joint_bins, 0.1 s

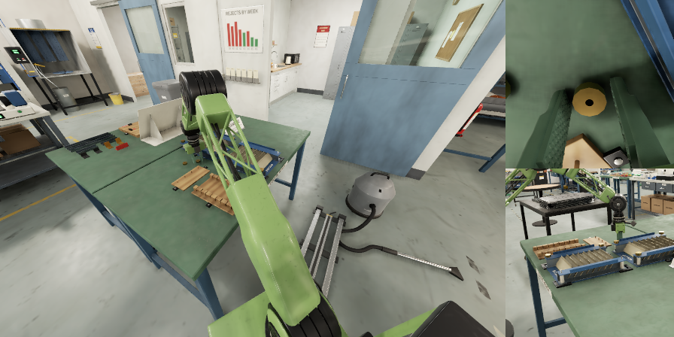R joints -5 48 81 0 51 -8, 985 76 2, -1 0 -100, 21 -98 -1, 38. Torso joints 542. Base. Camera 18 156 628, 72 -35 -60, -44 -90 0

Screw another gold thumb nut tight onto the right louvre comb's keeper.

128 128 129 127 127 128 93 128 128 128 128
